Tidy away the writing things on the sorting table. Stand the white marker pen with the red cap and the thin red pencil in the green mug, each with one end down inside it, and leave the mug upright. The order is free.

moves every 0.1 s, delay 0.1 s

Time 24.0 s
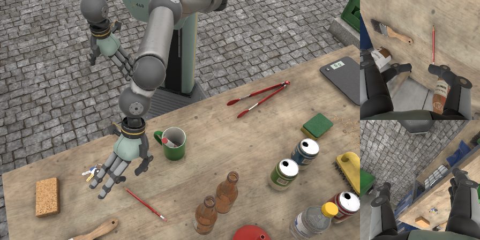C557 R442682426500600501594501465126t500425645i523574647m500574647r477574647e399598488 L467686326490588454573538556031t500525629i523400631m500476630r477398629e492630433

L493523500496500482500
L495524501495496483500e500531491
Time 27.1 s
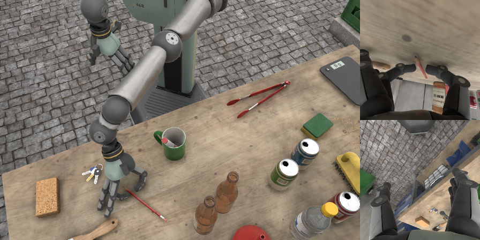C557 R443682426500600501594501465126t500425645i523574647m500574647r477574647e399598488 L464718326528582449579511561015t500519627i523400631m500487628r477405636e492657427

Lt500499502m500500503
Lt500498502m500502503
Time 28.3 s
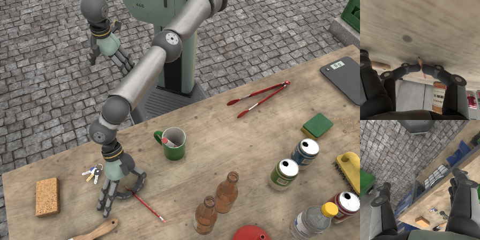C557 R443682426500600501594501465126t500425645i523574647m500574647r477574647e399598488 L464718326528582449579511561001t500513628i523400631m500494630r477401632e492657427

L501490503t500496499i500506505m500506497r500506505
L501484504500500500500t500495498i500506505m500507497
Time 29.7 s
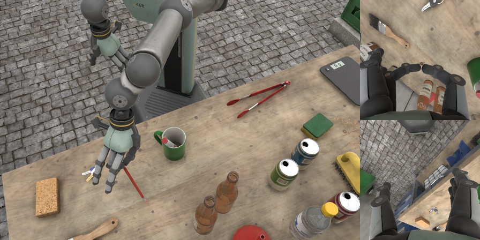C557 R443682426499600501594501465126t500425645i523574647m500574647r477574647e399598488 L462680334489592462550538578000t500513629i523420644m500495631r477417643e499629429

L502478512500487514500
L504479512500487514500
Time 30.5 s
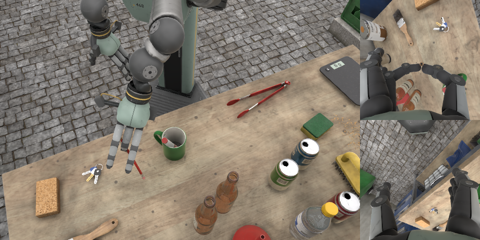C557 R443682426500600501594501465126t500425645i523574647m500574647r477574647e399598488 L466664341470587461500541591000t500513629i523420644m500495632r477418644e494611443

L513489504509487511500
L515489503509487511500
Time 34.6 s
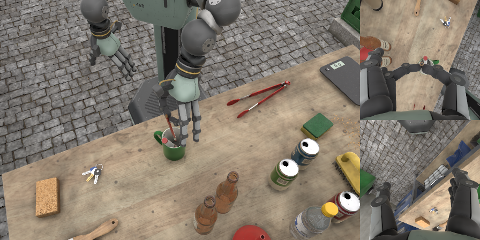C557 R443682426499600501594501465126t500425645i523574647m500574647r477574647e399598488 L495656355471590468437507577000t500513629i523420644m500495631r477418644e504596451

L502518504
L503523504
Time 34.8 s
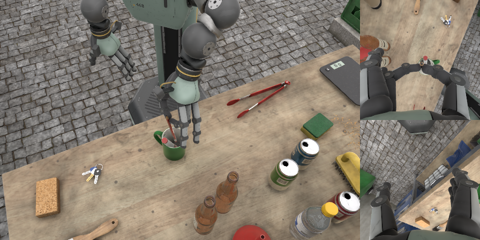C557 R443682426499600501594501465126t500425645i523574647m500574647r477574647e399598488 L495659355471590468437507577000t500513629i523420644m500495631r477418644e503597451

L504531505e490508497
L505535506t500496497m500505497r500501500
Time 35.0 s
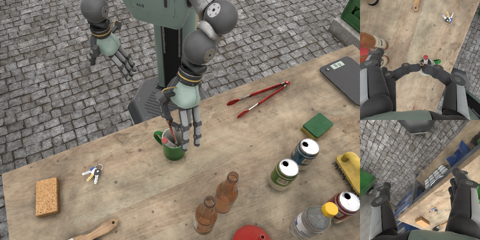C557 R443682426500600501594501465126t500425645i523574647m500574647r477574647e399598488 L496665356471590468437507577000t500513629i523420644m500495631r477418644e500599451

L504532506
L503525504
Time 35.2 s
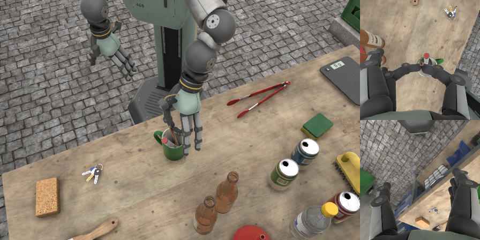C557 R443682426499600501594501465126t500425645i523574647m500574647r477574647e399598488 L497671356471590468437507577000t500513629i523420644m500495631r477419644e498600451

L503519503
L503515503
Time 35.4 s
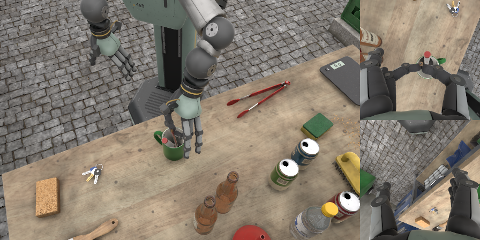C557 R443682426500600501594501465126t500425645i523574647m500574647r477574647e399598488 L498678357471590468437507577001t500513629i523420644m500494632r477419644e495602450

L501509503
L500505502
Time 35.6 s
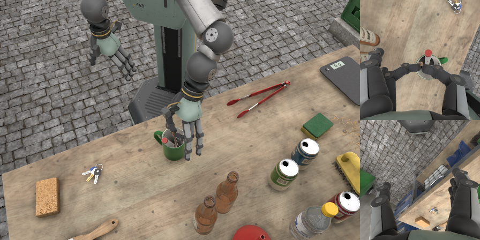C557 R443682426499600501594501465126t500425645i523574647m500574647r477574647e399598488 L498681357471590468437507577001t500513629i523420644m500494632r477419644e494604449

hold
hold
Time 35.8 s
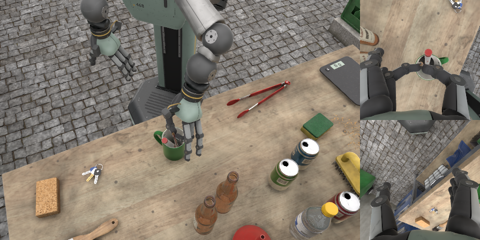C557 R443682426499600501594501465126t500425645i523574647m500574647r477574647e399598488 L498682357471590468437507577001t500513629i523420644m500494632r477419644e494604449

L500499502
hold
Lt500497498m500504498
L500499501t500499499m500501499
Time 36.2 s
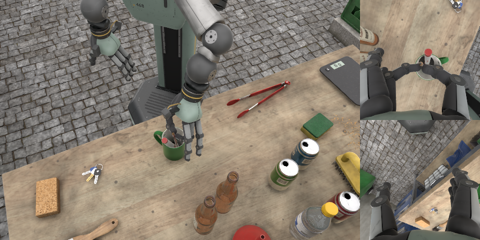C557 R443682426500600501594501465126t500425645i523574647m500574647r477574647e399598488 L498682358471590468437507577001t500513629i523420644m500494632r477419644e494604449

L500500501t500501500m500499500
hold
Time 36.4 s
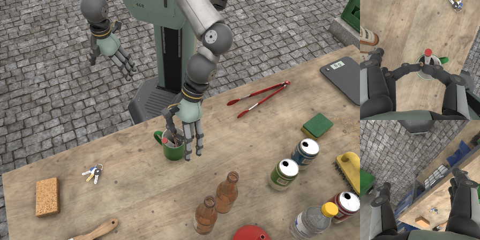C557 R443682426500600501594501465126t500425645i523574647m500574647r477574647e399598488 L498682358471590468437507577001t500513629i523420644m500494632r477419644e494604449

L500500502t500502500m500499500
Lt500504500i500491495m500494499r500491495
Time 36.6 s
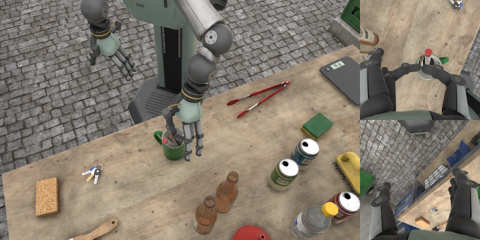C557 R443682426500600501594501465126t500425645i523574647m500574647r477574647e399598488 L498683358471590468437507577002t500513628i523420644m500494632r477419644e494604449

L501498502t500507500i500486492m500491499r500487492
Lt500509500i500486492m500488499r500486492
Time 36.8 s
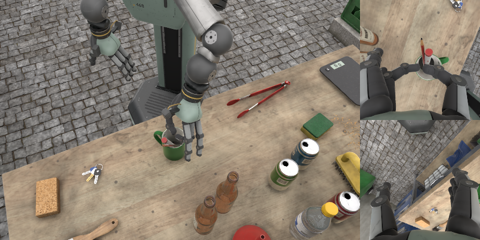C557 R443682426500600501594501465126t500425645i523574647m500574647r477574647e399598488 L498683358471590468437507577006t500515628i523416642m500491631r477415642e494604449

L501497502t500511501i500487491m500488500r500488492
L501492503t500512501i500490492m500488500r500490493
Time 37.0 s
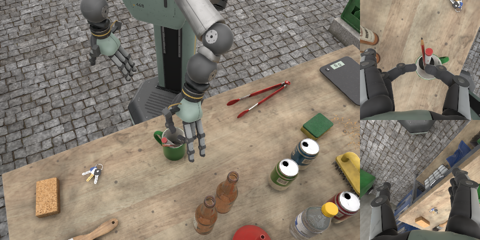C557 R443682426500600501594501465126t500425645i523574647m500574647r477574647e399598488 L499682358471590468437507577018t500520629i523406636m500484630r477406636e494604449

L502485504t500513501m500488500
L504476507t500511502m500490500e508489506
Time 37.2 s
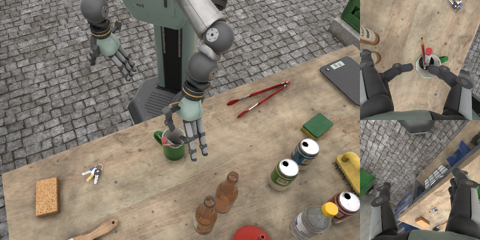C557 R443682426500600501594501465126t500425645i523574647m500574647r477574647e399598488 L499681358471590468437507577031t500526629i523400632m500477631r477401632e494604450

L506469509t500506501i500498498r500498498e515482510
L507462509t500502500e519478513
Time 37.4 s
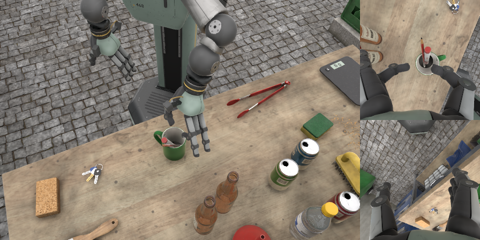C557 R443682426500600501594501465126t500425645i523574647m500574647r477574647e399598488 L500675360471590468437507577044t500533630i523398630m500471631r477399630e495601451

L508459509r500499499e518481511
L507460509t500499499e516485509
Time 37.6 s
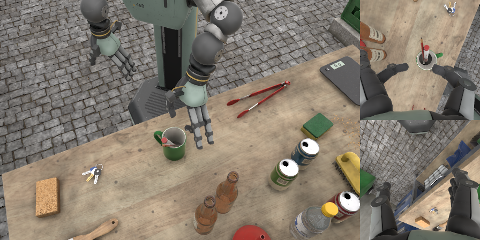C557 R443682426499600501594501465126t500425645i523574647m500574647r477574647e399598488 L502667361471590468437507577046t500534629i523398629m500469631r477398630e499597455

L506466508
L504473506
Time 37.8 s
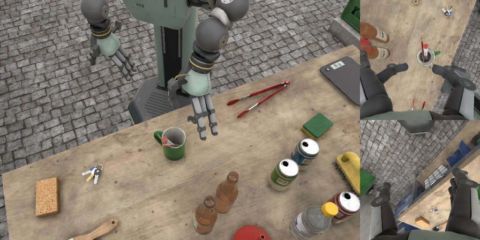C557 R443682426500600501594501465126t500425645i523574647m500574647r477574647e399598488 L503659363471590468437507577046t500533629i523398629m500469631r477398630e502593457

L503480505e513492504
L501489503
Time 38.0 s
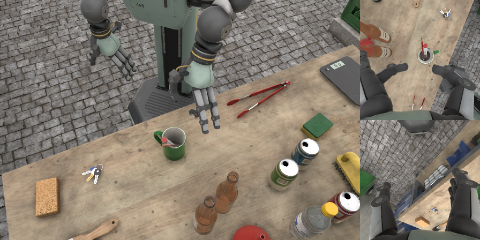C557 R443682426500600501594501465126t500425645i523574647m500574647r477574647e399598488 L504653364472590468437508577046t500533629i523398629m500469631r477398630e504591459

L500496502
hold
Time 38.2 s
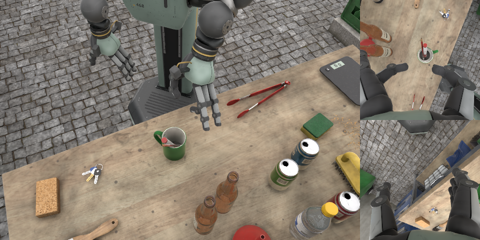C557 R443682426499600501594501465126t500425645i523574647m500574647r477574647e399598488 L505652364471590468437507577046t500533629i523398629m500469631r477398630e506589460

hold
hold
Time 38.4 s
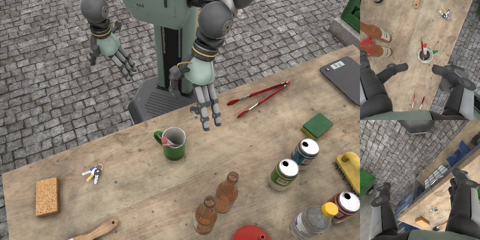C557 R443682426499600501594501465126t500425645i523574647m500574647r477574647e399598488 L504652364471590468437507577046t500533629i523398629m500469631r477398630e506589460

hold
hold
